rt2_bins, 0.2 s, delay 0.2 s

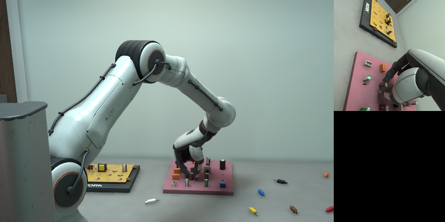R 713 -238 44, 24 -10 -97, 47 88 2, 0, tips 29 48 178, 31 82 178, 8 57 91, -14 54 83, -30 53 77. Base. Camera -658 -344 593, 96 14 -23, 13 -99 -3

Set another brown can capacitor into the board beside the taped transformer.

0 128 128 135 128 128 128 255 128 128 128 128 128 128 128 128 128 128 128 128 128 128 128 128 128 128
